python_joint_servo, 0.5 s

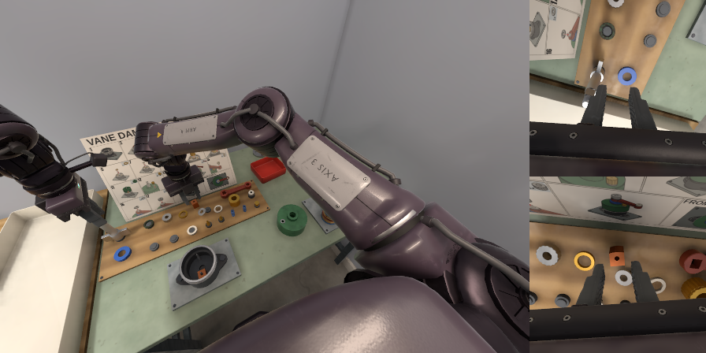R joints 104 -10 -127 53 -65 34 -35, 582 33 56, 0 0 -100, 19 -98 0, 33. L joints 130 35 -135 92 -70 31 -117, 535 250 161, 0 -1 -100, -97 -24 1, 27. Torso joints 725. Base. Camera 129 -34 568, 62 -30 -73, -44 -90 0
right.servo_j([1.816, -0.180, -2.210, 0.923, -1.135, 0.591, -0.606])
right.gripper.move(0.033)
left.servo_j([2.265, 0.612, -2.349, 1.598, -1.216, 0.547, -2.037])
left.gripper.move(0.027)
torso.move(0.725)
base.move(0.000, 0.000, 0.000)

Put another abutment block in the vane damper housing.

right.servo_j([1.818, -0.176, -2.208, 0.930, -1.134, 0.587, -0.603])
left.servo_j([2.214, 0.566, -2.385, 1.401, -1.239, 0.590, -2.422])
